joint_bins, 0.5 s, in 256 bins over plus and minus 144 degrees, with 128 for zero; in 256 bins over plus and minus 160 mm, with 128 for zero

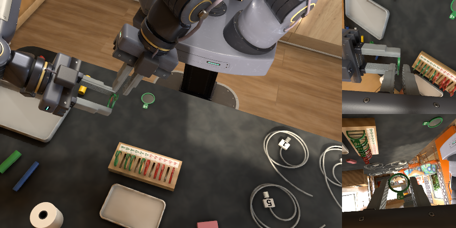R joints 35 56 53 71 -2 81 -91, 519 -120 153, -26 82 -50, -96 -25 9, 37. L joints -38 33 -4 92 -7 35 56, 497 -92 190, 33 -41 -85, -26 82 -50, 12. Torso joints 470. Camera 815 85 659, -52 -11 -84, -32 94 7

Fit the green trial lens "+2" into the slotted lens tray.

128 128 128 128 128 128 128 67 128 129 128 128 128 127 128 27 128
